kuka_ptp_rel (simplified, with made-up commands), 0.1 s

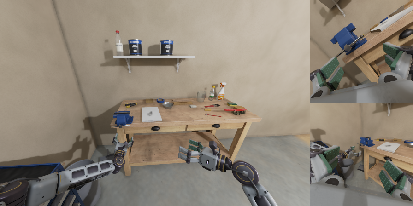R joints -18 23 12 137 -103 51 -21, 490 -185 1086, 68 72 -15, 65 -68 -33, 112. L joints 59 37 -95 80 -43 -56 -75, 777 192 911, 100 1 0, 0 -95 -31, 112. Torso joints 391. Camera 118 -7 1510, 91 -7 -41, -7 -100 0

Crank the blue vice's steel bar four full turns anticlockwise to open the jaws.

END
